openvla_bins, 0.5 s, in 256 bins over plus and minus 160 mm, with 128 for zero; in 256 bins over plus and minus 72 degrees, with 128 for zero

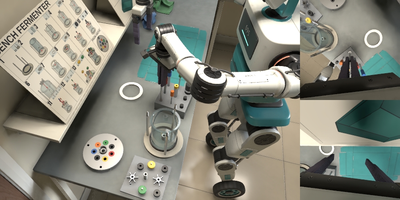R -33 -330 1226, -1 63 77, 41 -70 58, 128. L 53 -77 1089, 0 63 77, -60 -62 50, 7. Base. Camera 973, 0 -63 -77

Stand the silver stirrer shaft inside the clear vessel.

128 128 128 128 128 128 255 128 111 105 128 128 128 0 128 128 128
